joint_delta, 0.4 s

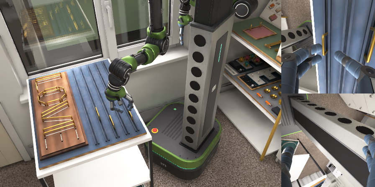R joints -1 -51 143 -160 92 3, 65 -145 911, -65 27 -71, -76 -20 62, 126, tips 0 -75 146, 12 74 147, -12 74 147. L joints 99 -12 120 16 -91 138, 36 516 863, -16 -24 -96, 56 77 -29, 22, tips 0 20 146, 12 -19 147, -12 -19 147. Torso joints 661. Base. Camera -614 1145 1754, 49 -56 -67, -78 -62 -5

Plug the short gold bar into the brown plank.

R501500500500500499500 L527479505486517518501t500500500i500500500m500500500 B500500500
